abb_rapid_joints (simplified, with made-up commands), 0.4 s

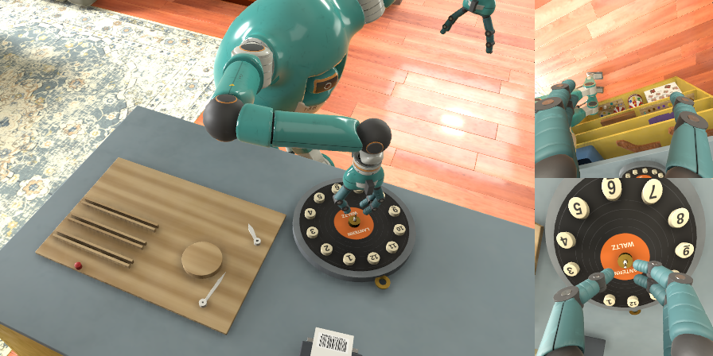R joints 127 83 -92 102 -73 86 167, 514 -289 89, 0 0 -100, 55 83 0, 26, tips 0 -22 145, 12 21 146, -12 22 146. L joints 137 112 -84 119 -65 105 38, 370 382 186, 0 1 -100, 100 -2 0, 126, tips 0 75 145, 12 -74 147, -12 -74 146. Torso joints 374. Base. Camera 870 -916 986, -48 45 -75, 69 73 0
T_ROB_R: MoveAbsJ [126.7,83.3,-91.5,101.6,-72.9,86.4,167.5], v10, fine, tool0;
T_ROB_R: g_MoveTo 26.1;
T_ROB_R: Set_thumb [0.0,-22.2,144.9];
T_ROB_R: Set_index [11.5,20.6,146.2];
T_ROB_R: Set_middle [-11.5,21.5,146.4];
T_ROB_L: MoveAbsJ [137.3,111.9,-83.9,119.4,-64.8,105.0,38.5], v10, fine, tool0;
T_ROB_L: g_MoveTo 126.1;
T_ROB_L: Set_thumb [0.0,75.2,145.3];
T_ROB_L: Set_index [11.5,-74.1,146.6];
T_ROB_L: Set_middle [-11.5,-73.7,146.4];
Set_torso [373.9];
Set_base [0.0,0.0,0.0];

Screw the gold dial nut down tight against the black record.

T_ROB_R: MoveAbsJ [126.6,83.3,-91.3,101.8,-73.2,86.5,165.4], v10, fine, tool0;
T_ROB_R: g_MoveTo 28.5;
T_ROB_R: Set_thumb [0.0,-22.9,145.1];
T_ROB_R: Set_index [11.5,22.6,146.4];
T_ROB_R: Set_middle [-11.5,21.8,146.1];
T_ROB_L: Set_index [11.5,-73.3,146.2];
T_ROB_L: Set_middle [-11.5,-73.7,146.3];
Set_base [0.0,-0.1,0.0];
